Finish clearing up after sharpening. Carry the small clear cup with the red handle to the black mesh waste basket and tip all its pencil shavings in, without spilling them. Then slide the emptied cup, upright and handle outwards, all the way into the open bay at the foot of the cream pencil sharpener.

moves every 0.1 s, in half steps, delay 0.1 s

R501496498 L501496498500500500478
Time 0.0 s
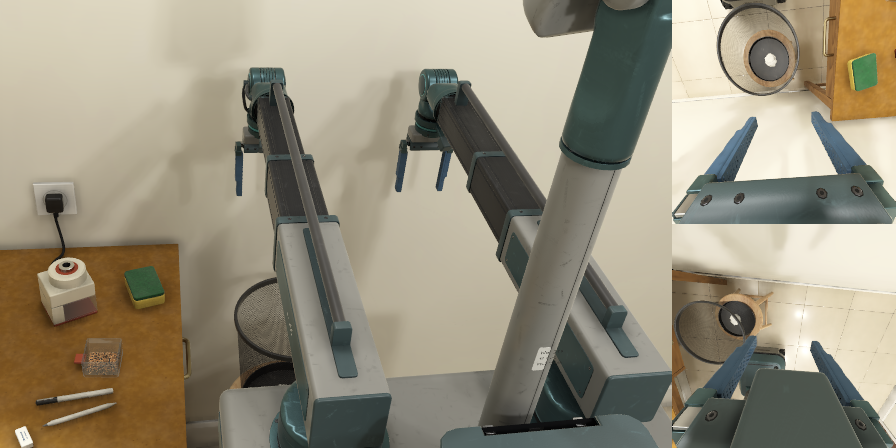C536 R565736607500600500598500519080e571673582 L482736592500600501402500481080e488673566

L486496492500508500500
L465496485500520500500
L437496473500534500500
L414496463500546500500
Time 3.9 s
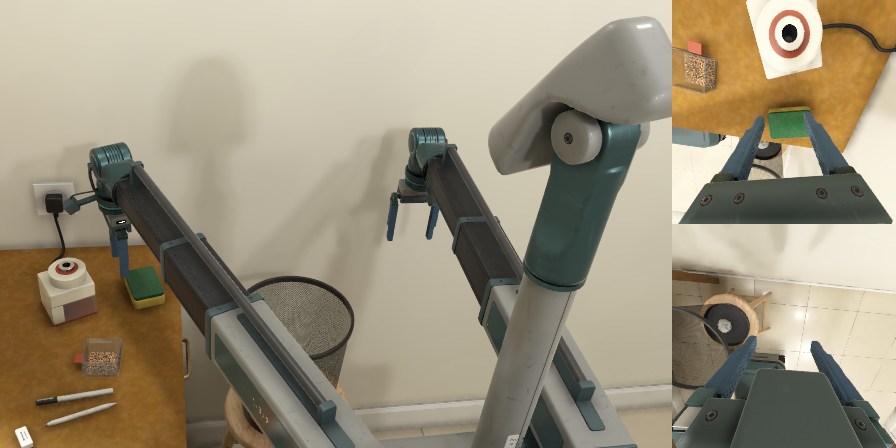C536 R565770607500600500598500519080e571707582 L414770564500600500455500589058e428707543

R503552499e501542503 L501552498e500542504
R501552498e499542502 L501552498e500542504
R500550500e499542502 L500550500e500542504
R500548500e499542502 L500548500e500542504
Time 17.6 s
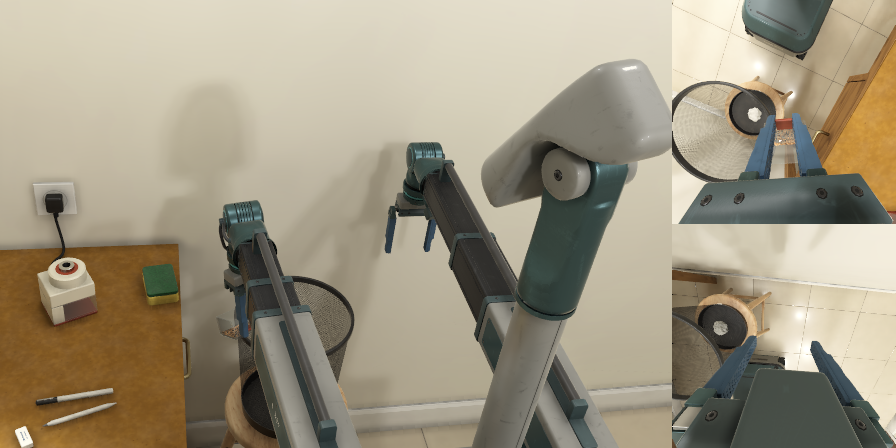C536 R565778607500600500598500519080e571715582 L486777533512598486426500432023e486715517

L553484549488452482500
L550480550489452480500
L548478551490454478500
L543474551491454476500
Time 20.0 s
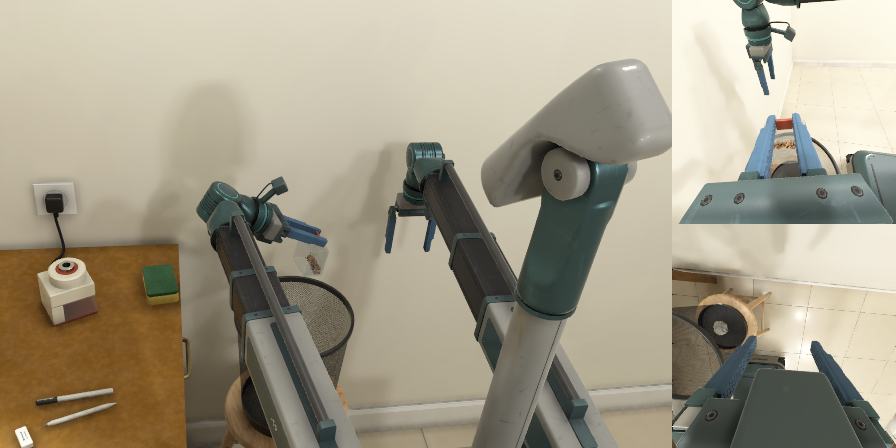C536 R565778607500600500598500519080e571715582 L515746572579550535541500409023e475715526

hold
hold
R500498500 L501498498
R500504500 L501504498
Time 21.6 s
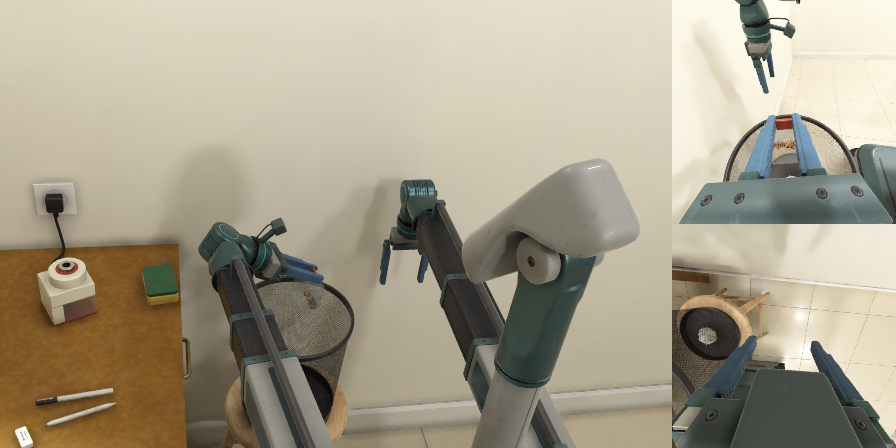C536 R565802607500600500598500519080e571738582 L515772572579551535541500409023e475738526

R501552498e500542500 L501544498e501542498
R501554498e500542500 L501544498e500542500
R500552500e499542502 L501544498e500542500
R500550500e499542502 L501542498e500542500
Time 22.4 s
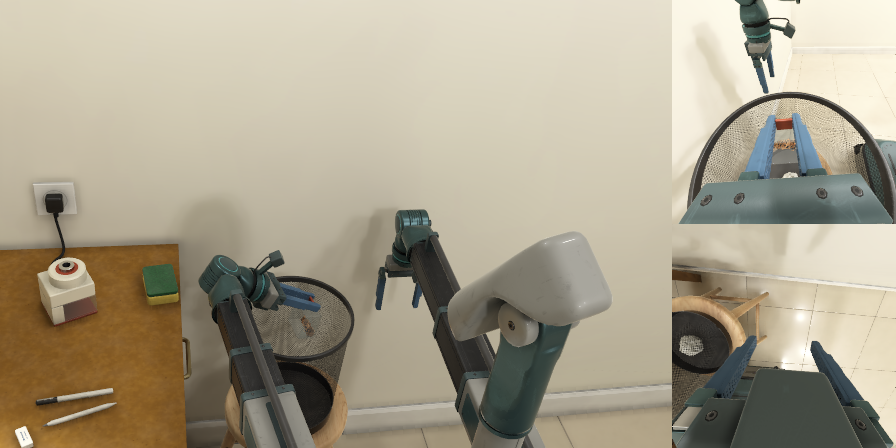C536 R565822607500600500598500519080e571758582 L516792572579551535541500409023e475758526

R500540500e500542500 L498532499e496542498
R499526497e500530500 L499522497e496530498
R499510497e500514500 L501508498e501514498
hold
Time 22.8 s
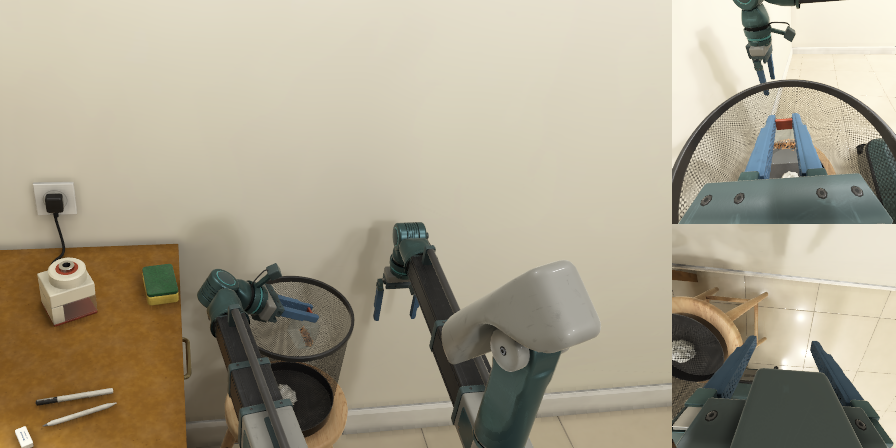C536 R565830607500600500598500519080e571767582 L515799572579549535541500409023e475767526

hold
L496478498506500492500
L493456497510498482500
L491440496511500474500
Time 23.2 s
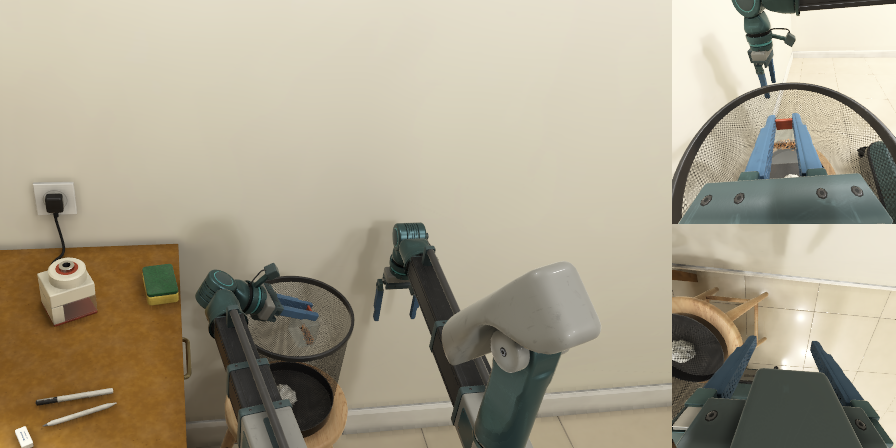C536 R565830607500600500598500519080e571767582 L515797572581547536541500409023e474767525

L491428496513500469500
L489422495514500467500
L491418492516500468500
L490418493517500466500
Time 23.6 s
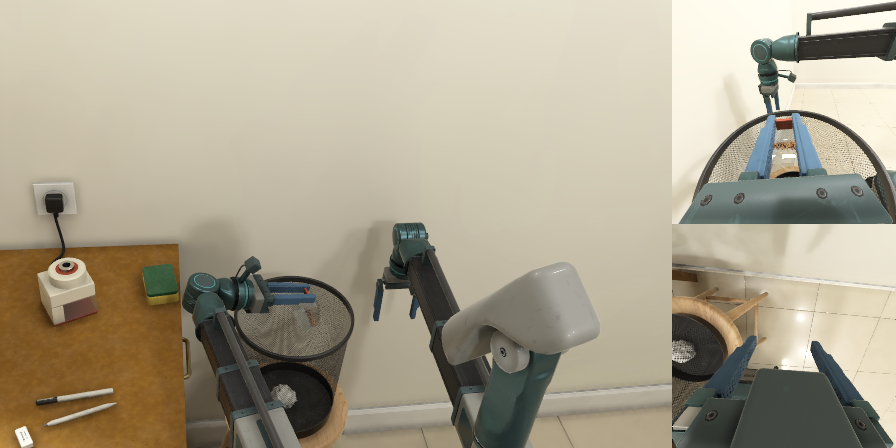C536 R565830607500600500598500519080e571767582 L512781571589521540541500409023e468767523

L490418493514500467500
L486418492514500467500
L484416491515500465500
L482416490515500465500
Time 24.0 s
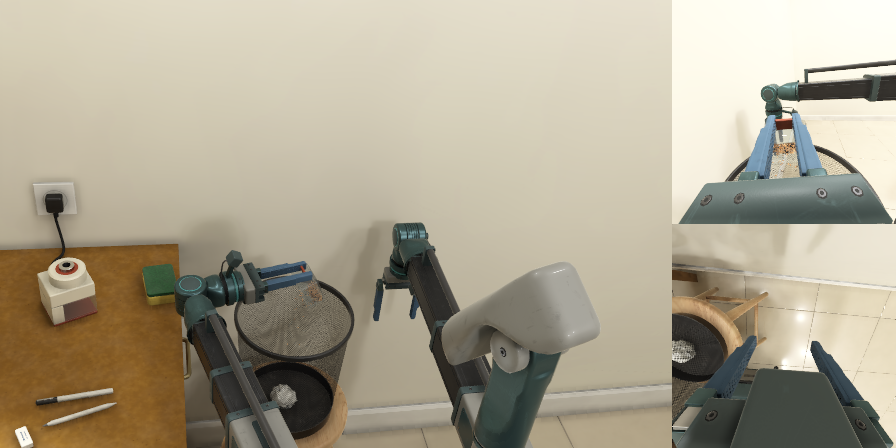C536 R565830607500600500598500519080e571767582 L509764569591494541541500409023e464767521

L481420490516500468500
L482430490514500471500
L486444492510500476500
L492466494506500487500
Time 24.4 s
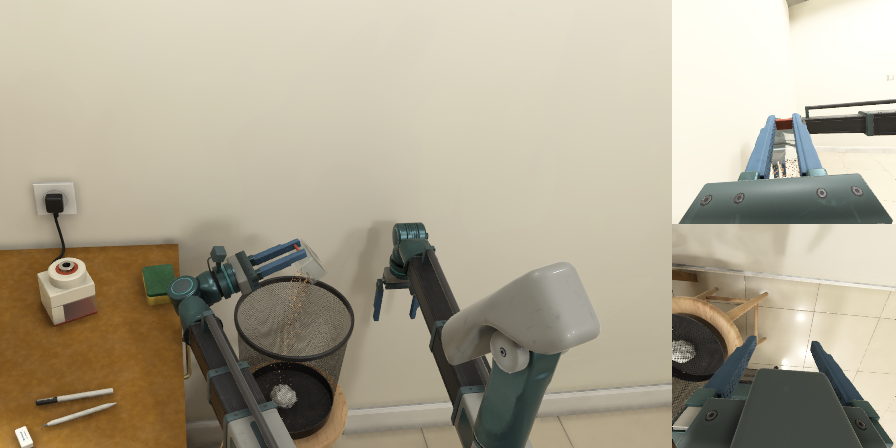C536 R565830607500600500598500519080e571767582 L505749567587469539541500409023e463767520

hold
hold
hold
hold
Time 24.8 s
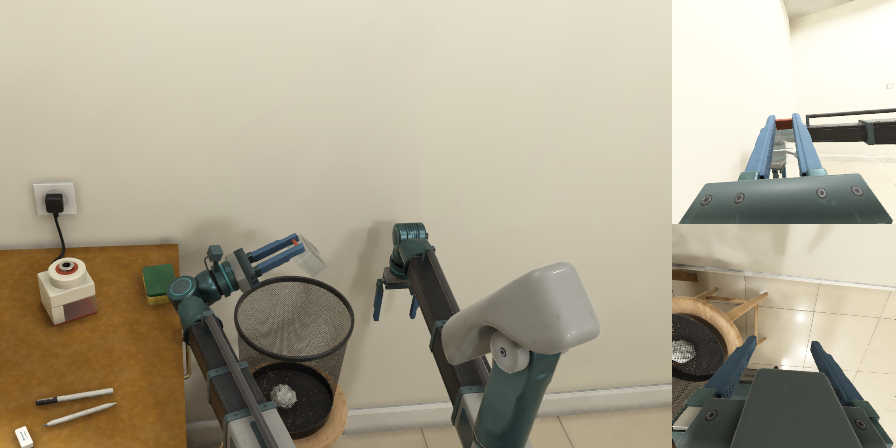C536 R565830607500600500598500519080e571767582 L505746567585466539541500409023e463767520

hold
hold
L503496499
hold
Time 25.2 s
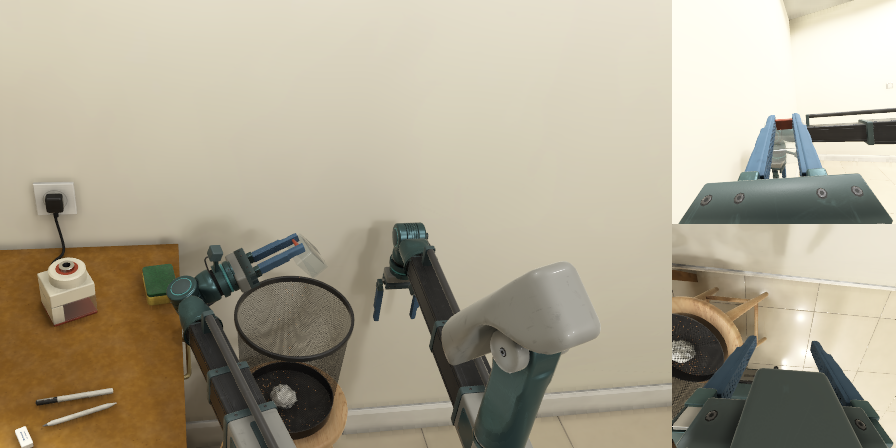C536 R565830607500600500598500519080e571767582 L505746567585466539541500409023e463767520

hold
hold
hold
R501494498 L501494498
R501488498 L501488498
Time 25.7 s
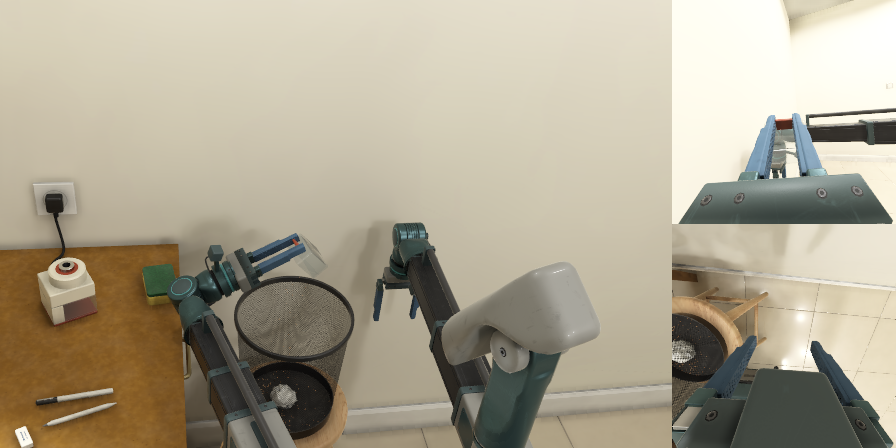C536 R565830607500600500598500519080e571767582 L505746567585466539541500409023e463767520

R501480498e500484500 L501480498e499484502
R500472500e500476500 L501472498e499476502
R500464500e499468502 L501464498e499468502
R501456498e500462500 L501456498e499462502
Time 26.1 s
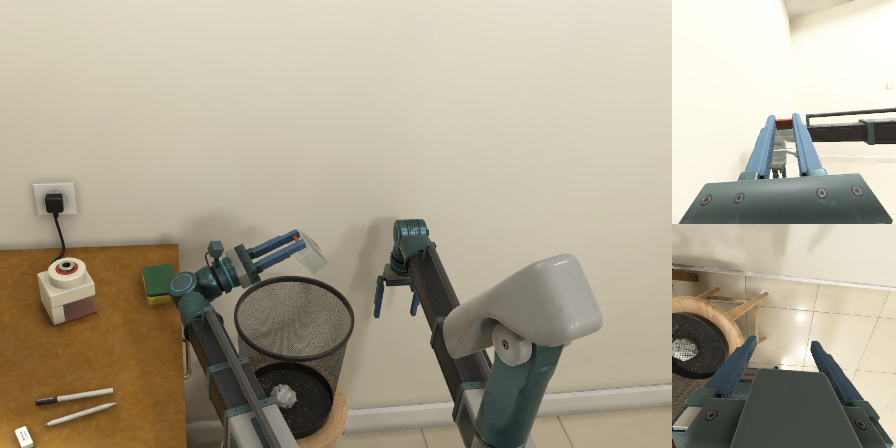C536 R565827607500600500598500519080e571764582 L505743567586466539541500409023e463764520

R501450498e500458500 L501448498e501458503
R501442498e500456500 L501442498e501456503
R500442500e500458500 L501442498500500500500e501458503
R500442500e500458500 L501444498e501458503
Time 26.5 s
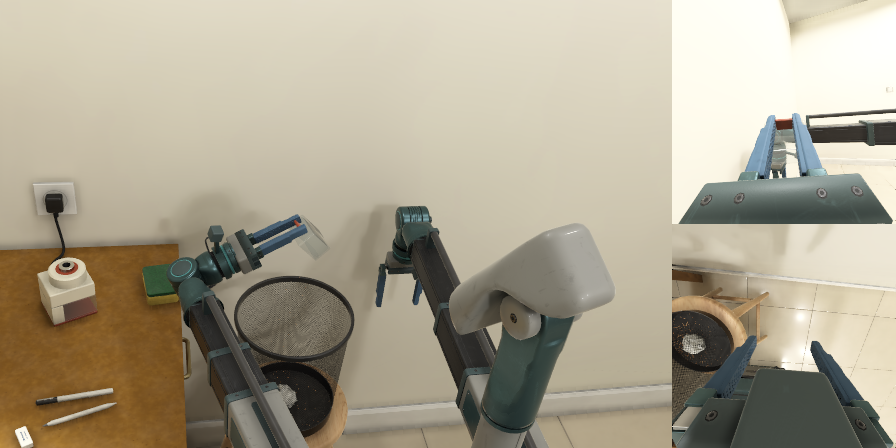C536 R565818607500600500598500519080e571755582 L505733567585465539541500409023e463755520

R501440498e500458500 L501446498e501458503
R501440498e500458500 L501448498e499458502
R501438498e500458500 L501446498e499458502
R501438498e500458500 L501448498e499458502
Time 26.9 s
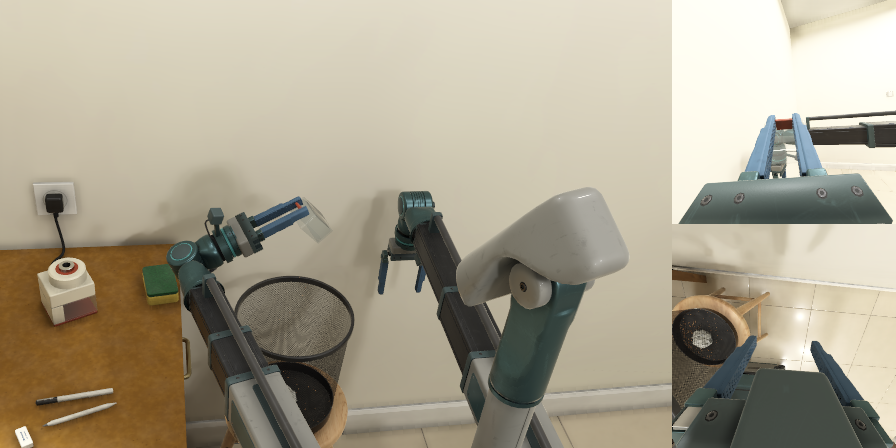C536 R565808607500600500598500519080e571745582 L505722567585464539541500409023e463745520

R501438498e500458500 L501448498e499458502
R500438500e499458502 L501448498e499458502
R500438500e499458502 L501448498e499458502
R501438498e500458500 L501448498e499458502
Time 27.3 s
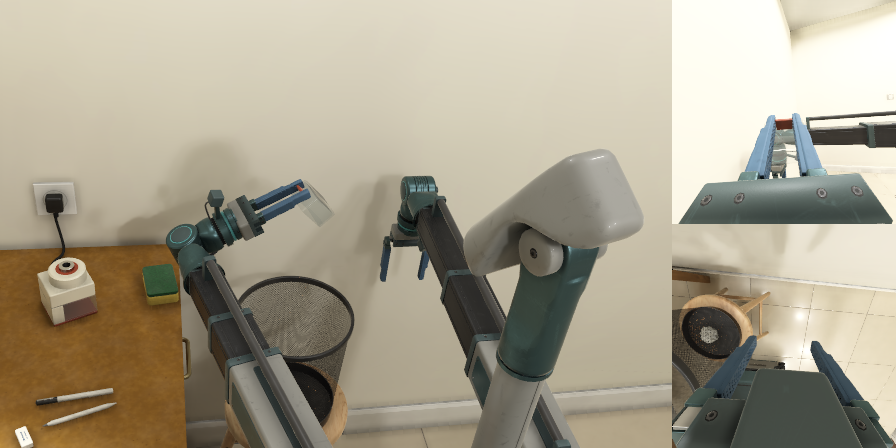C536 R565798607500600500598500519080e571735582 L505712567585464539541500409023e463735520

R501438498e500458500 L501448498e499458502
R501440498e500458500 L501448498e499458502
R501440498e500458500 L501448498e499458502
R501440498e500458500 L501450498e499458502
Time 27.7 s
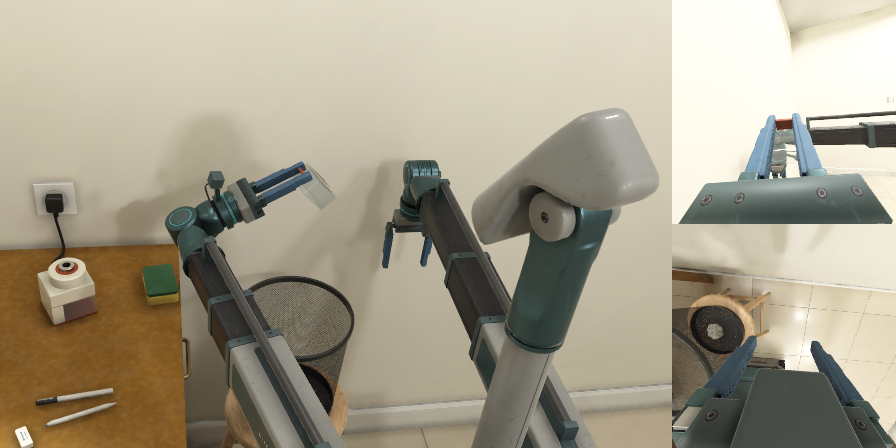C536 R565788607500600500598500519080e571725582 L505702567585464539541500409023e463725520

R501440498e499458502 L501448498e499458502
R501440498e499458502 L499446497e499458502
R500440500e499458502 L501448498e499458502
R500442500e499458502 L501450498e499458502
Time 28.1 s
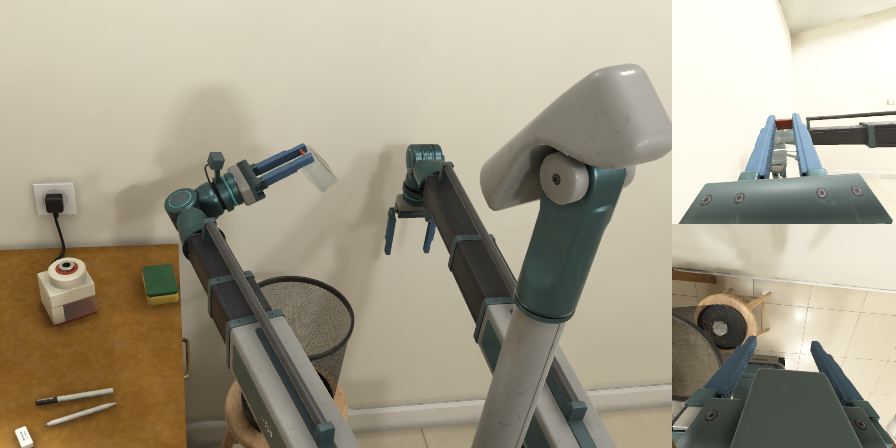C536 R565778607500600500598500519080e571715582 L505692567585464539541500409023e463715520

R501442498e500458500 L501450498e499458502
R501442498e500458500 L502450496e499458502
R501442498e500458500 L502450496e499458502
R501446498e500458500 L501454498e499458502
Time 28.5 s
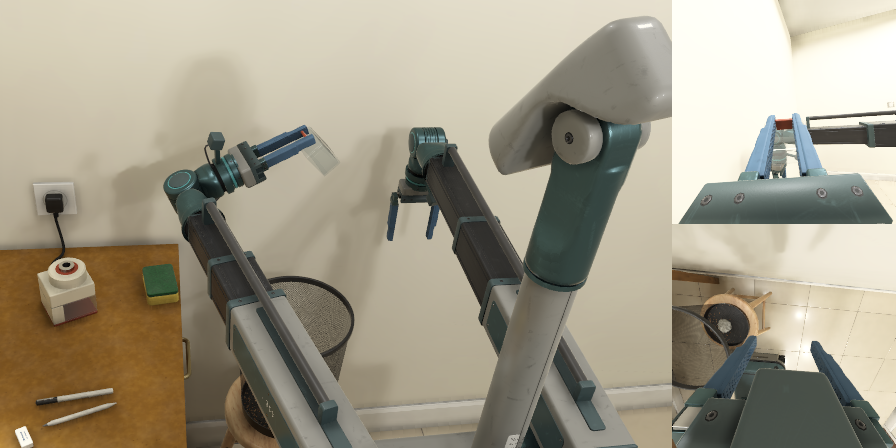C536 R565769607500600500598500519080e571705582 L505684567585464539541500409023e463705520

R501454498e500458500 L501460498e497458503
R501466498e500470500 L501470498e497470501
R501478498e500482500 L501480498e499482502
L501488498
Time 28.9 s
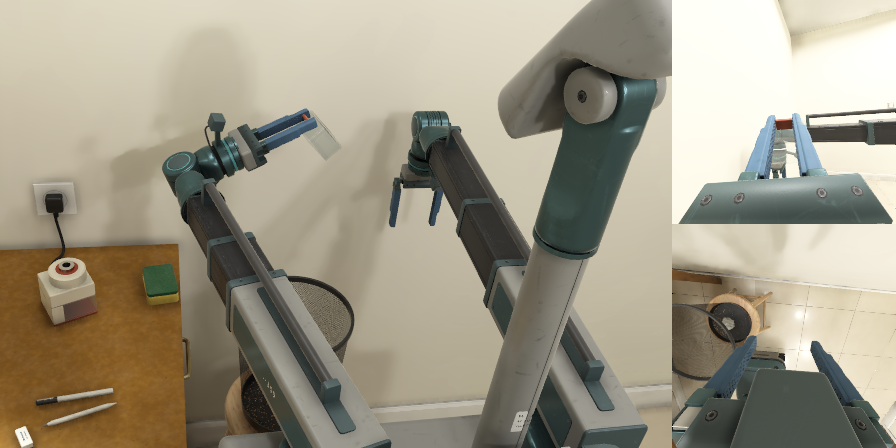C536 R565759607500600500598500519080e571696582 L505675567585466539541500409023e463696520

hold
hold
hold
L505522509495500511500
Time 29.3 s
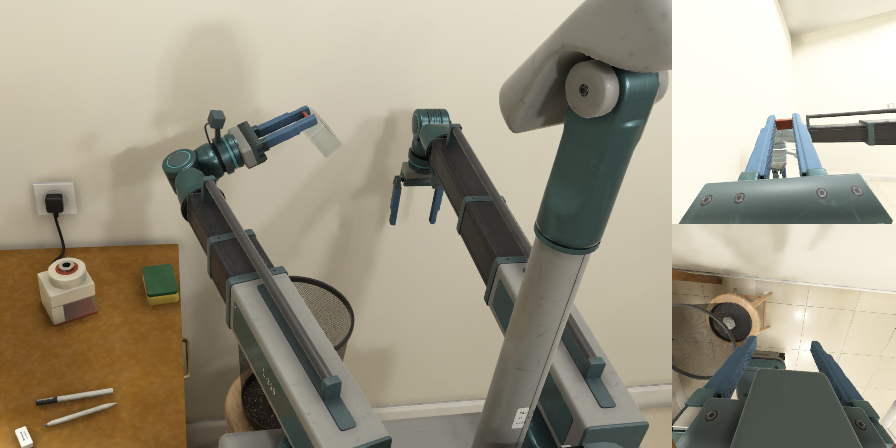C536 R565758607500600500598500519080e571695582 L505674567585465539541500409023e463695520

L508554521487502525500
L506586533480502537500
L499612539473500547500
L487626536471500553500
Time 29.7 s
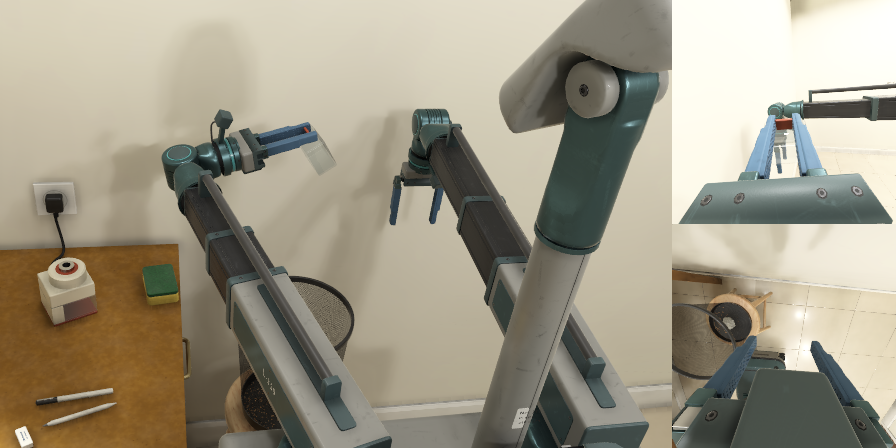C536 R565758607500600500598500519080e571695582 L506688573591489541541498409023e461695524

L477628529471500553500
L464626524471500553500
L451622518471500553500
L439616511471500553500
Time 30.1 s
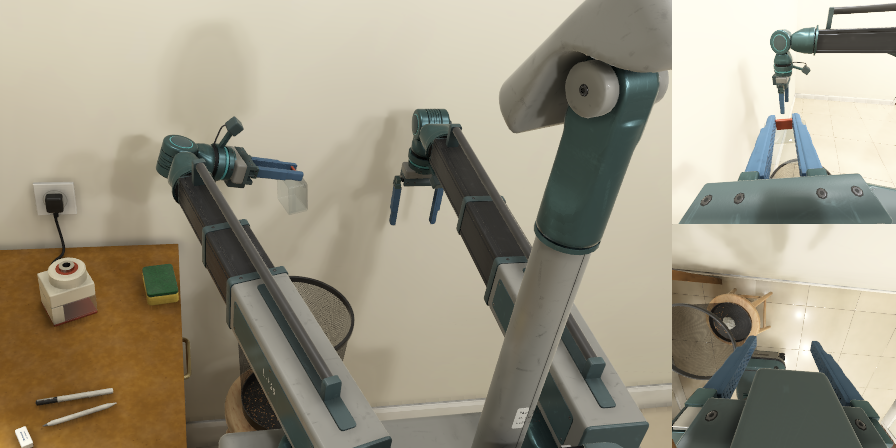C536 R565758607500600500598500519080e571695582 L499716580586533538542494410023e457695532

L428610506471500553500
L417602501471498553500
L408592497473498554500
L397580493473498554500
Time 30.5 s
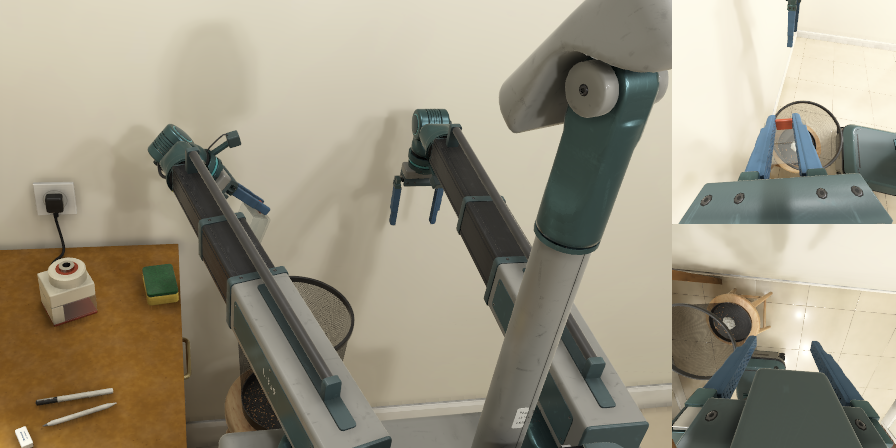C536 R565758607500600500598500519080e571695582 L482740581565571527546491412023e453695541

L389568490472498555500
L384556487472498555500
L379542483473496554500
L375528481475496554500
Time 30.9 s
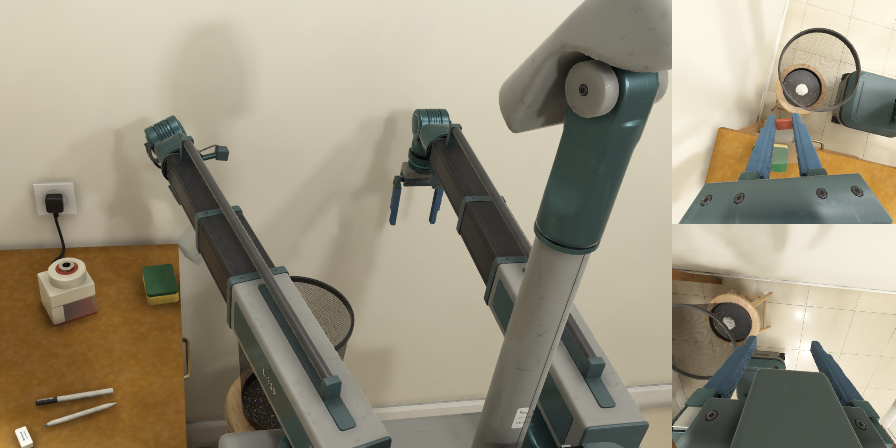C536 R565758607500600500598500519080e571695582 L457755579531595510551492414023e450695549

L373512482475498554500
L371498482475498554500
L375484481475496553500
L402476486479496543500
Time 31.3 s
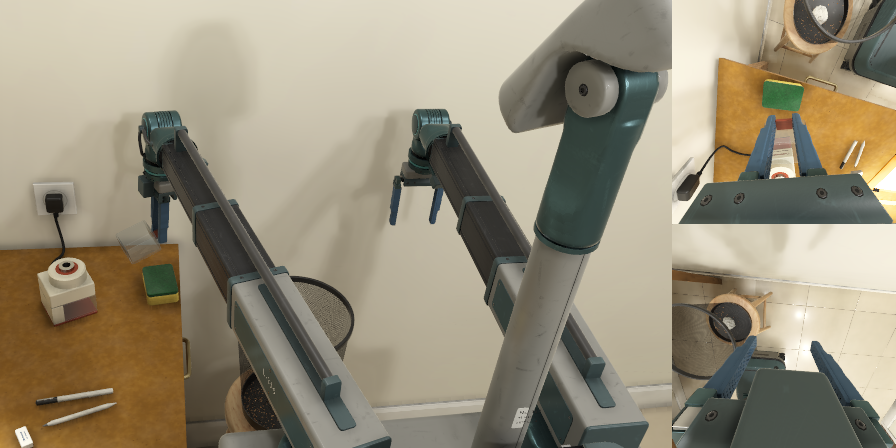C536 R565758607500600500598500519080e571695582 L428758575491599490555497416023e446695557

L432476491486498533500
L466482494492500518500
L491490496
hold
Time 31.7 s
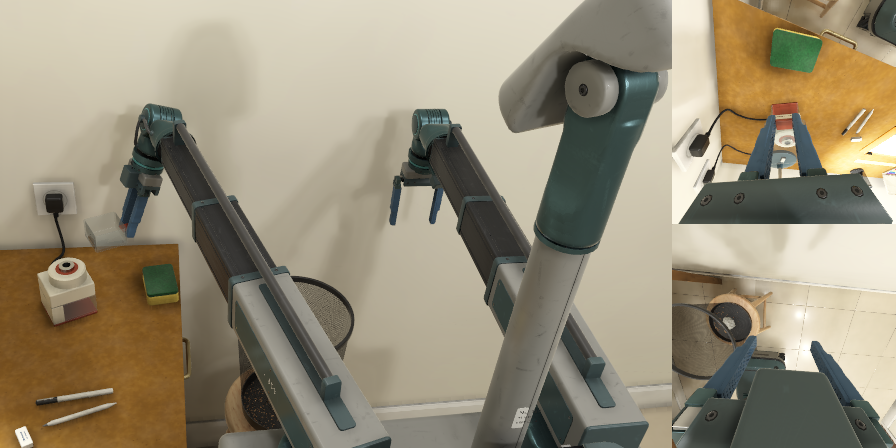C536 R565758607500600500598500519080e571695582 L415754574472594481556500417023e445695563

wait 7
L501496498
R501502498e499506502 L501502498e497506501
R501514498e499518502 L501514498e499518502
R501528498e499532502 L501528498e499532502
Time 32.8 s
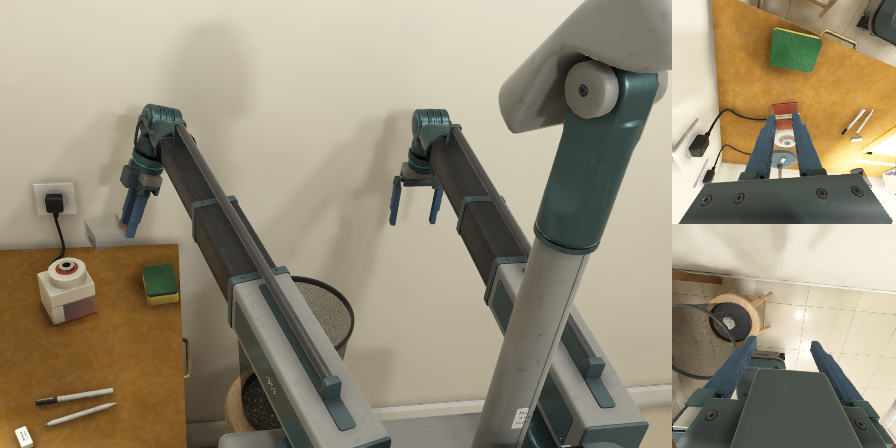C536 R565758607500600500598500519080e571695582 L416754574472594481556500417023e445695563

R500542500e499540502 L501540498e498540499
R500550500e499544502 L501550498e494544498
R501554498e500544500 L500552500e494544498
R501554498e500542500 L501552498e496542498
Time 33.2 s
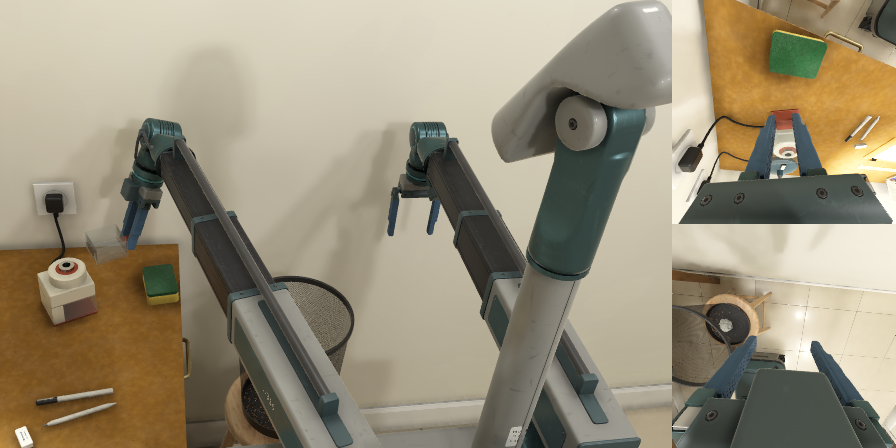C536 R565766607500600500598500519080e571704582 L416762574472594481556500417023e444704562

R501552498e500542500 L501548498e500542500
R501552498e500542500 L501548498e500542500
R501552498e500542500 L503550499e499542502
R501552498e500542500 L501548498e500542500
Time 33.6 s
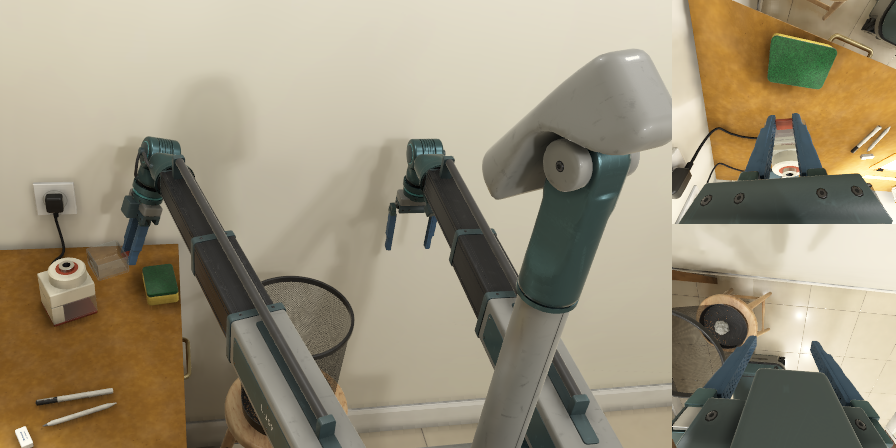C536 R565777607500600500598500519080e571714582 L416774574473595482556500417023e444714562

R501552498e500542500 L501548498e499542502
R501552498e499542502 L501548498e499542502
R501548498e499542502 L501546498e501542503
R501540498e499542502 L500538500e505542504
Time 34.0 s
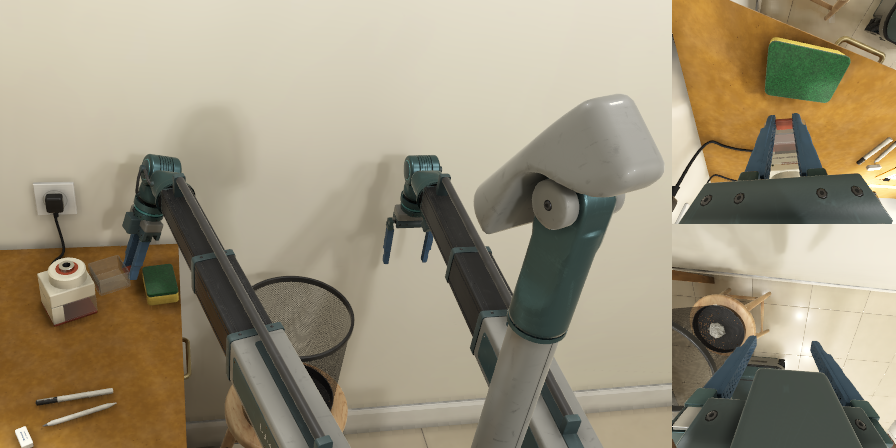C536 R565787607500600500598500519080e571724582 L416784574473595482556500417023e444724562

R501526498e501530503 L502524501e505530504
L503506499
hold
hold
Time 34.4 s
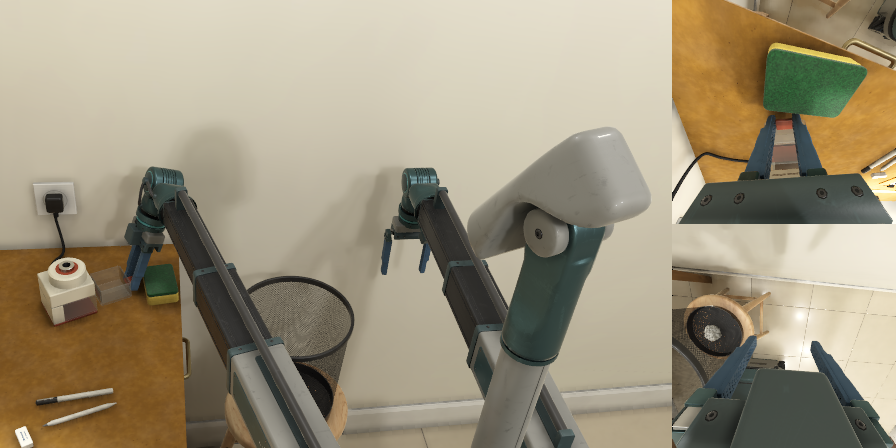C536 R565794607500600500598500519080e571730582 L416790574472594481556500417023e445730563

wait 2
L498496499
L496496498
L494496498500498500500
L493496497
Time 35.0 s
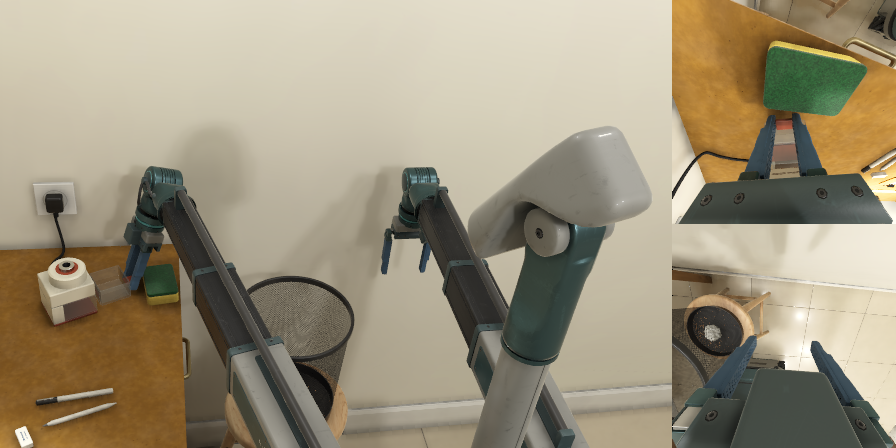C536 R565793607500600500598500519080e571730582 L415790574472594481556500417023e444730563

L493496497
L493496495
L492496492
L491496492
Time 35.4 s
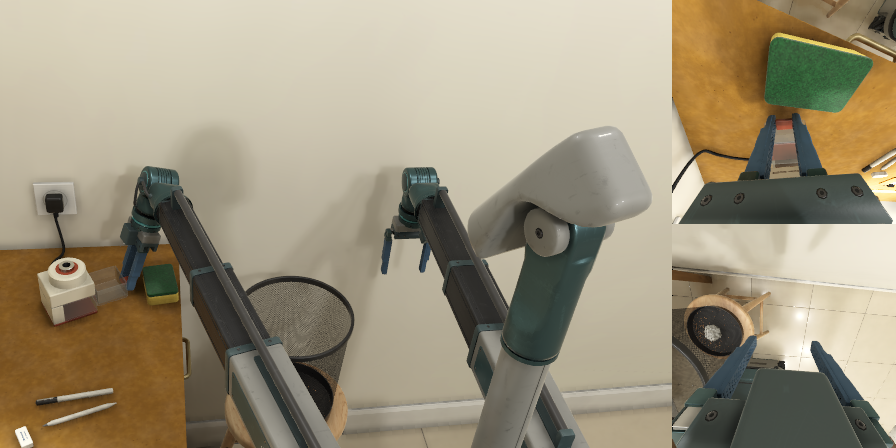C536 R565793607500600500598500519080e571730582 L413790573472594481557500418023e442730562

L491496492
L503496499
hold
hold
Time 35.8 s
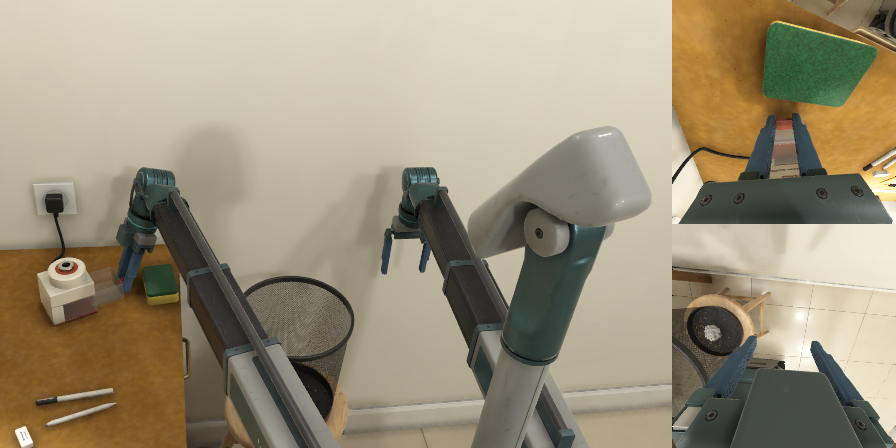C536 R565793607500600500598500519080e571730582 L412790572472594481557500418023e442730562

hold
hold
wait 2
L504494500
L507494499
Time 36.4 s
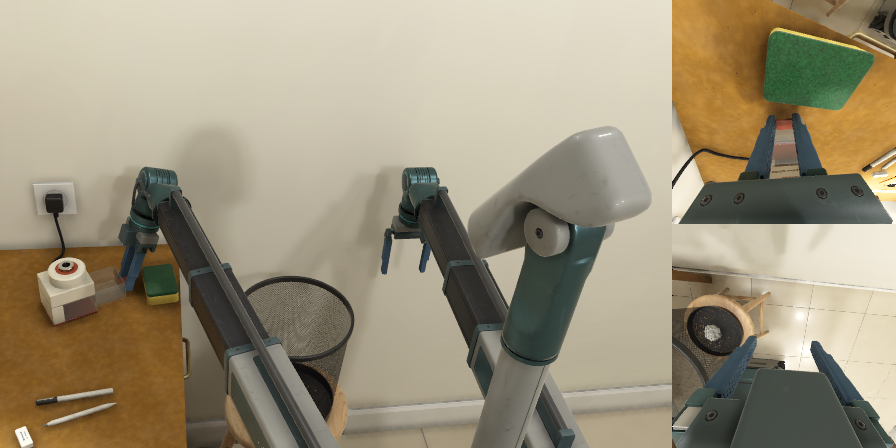C536 R565793607500600500598500519080e571730582 L413790573472594481557500418023e442730562

L506494496
hold
L498496495
L494496493
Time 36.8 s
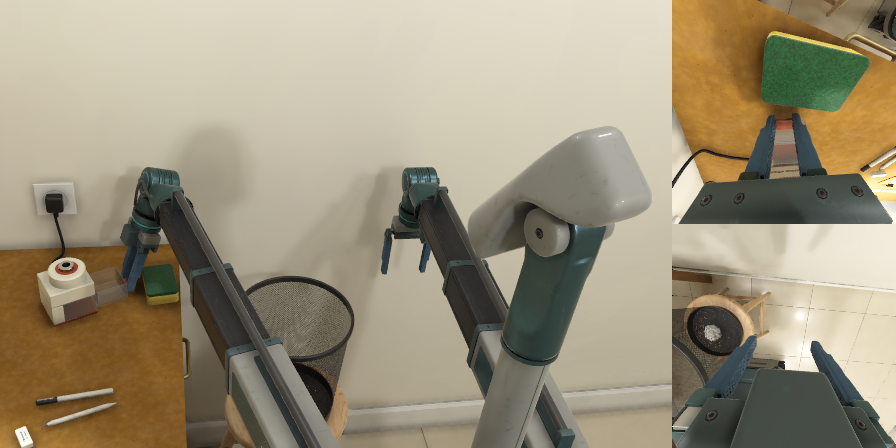C536 R565793607500600500598500519080e571730582 L414790572472594481557500418023e443730562

L492494492
L501496498
hold
hold
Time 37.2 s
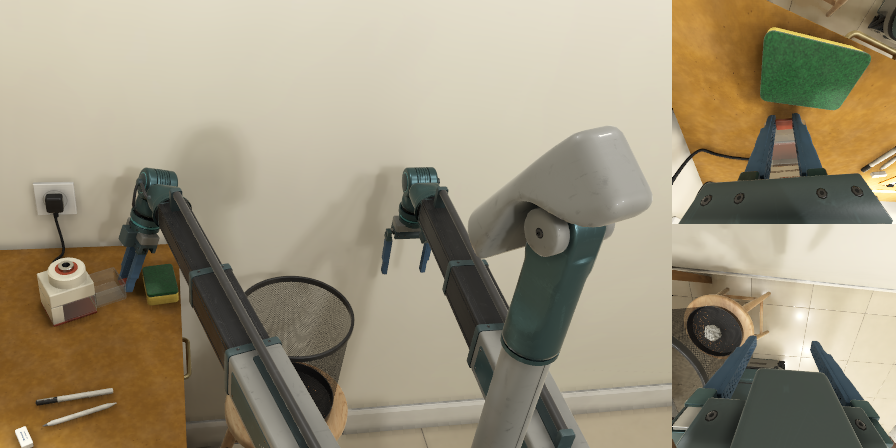C536 R565793607500600500598500519080e571730582 L413790572472594481557500418023e442730561

hold
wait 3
L502494501499500502500
L503494503
L503494503501500503500
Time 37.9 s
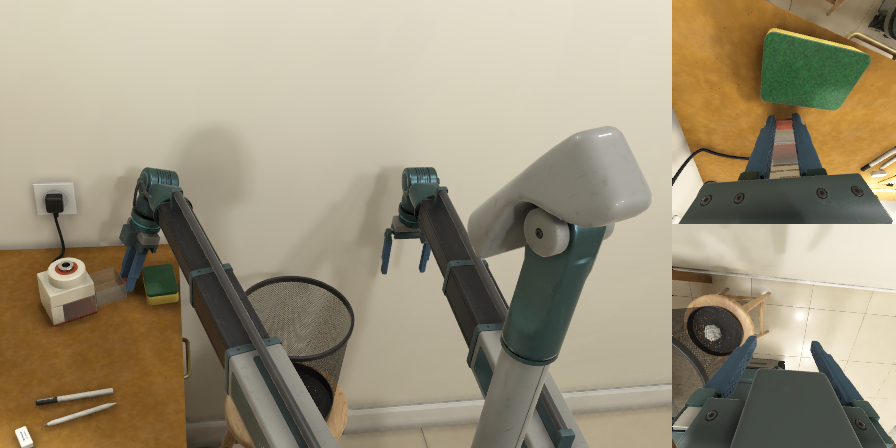C536 R565793607500600500598500519080e571730582 L414789572472594480557500418023e443730561

hold
L499494497
L494496493
L492496492
